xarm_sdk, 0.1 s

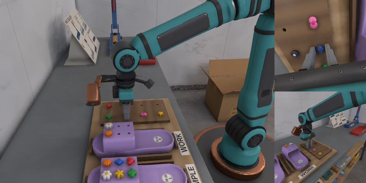R 635 9 45, 0 0 -100, 14 99 0, 26. Camera 742 639 512, -20 -84 -50, -97 23 0
arm.set_servo_cartesian([635.4, 9.0, 44.9, -179.9, -0.1, 171.9])
arm.set_gripper_position(198)

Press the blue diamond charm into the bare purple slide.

arm.set_gripper_position(0)
